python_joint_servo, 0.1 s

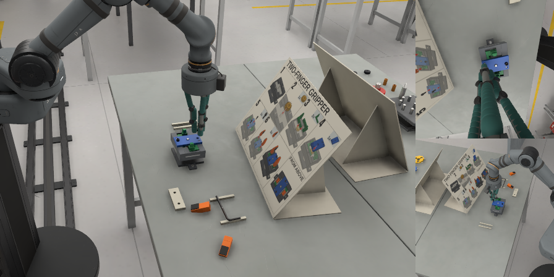R joints 43 -54 40 91 -15 56 39, 589 -27 99, 3 0 -100, -67 -74 -2, 12. Torso joints 791. Base. Camera 571 -1046 777, 4 82 -57, 100 -1 6
arm.servo_j([0.744, -0.938, 0.692, 1.580, -0.268, 0.977, 0.674])
arm.gripper.move(0.012)
torso.move(0.791)
base.move(0.000, 0.000, 0.000)

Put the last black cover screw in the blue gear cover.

arm.servo_j([0.735, -0.928, 0.704, 1.570, -0.279, 0.988, 0.676])
arm.gripper.move(0.009)
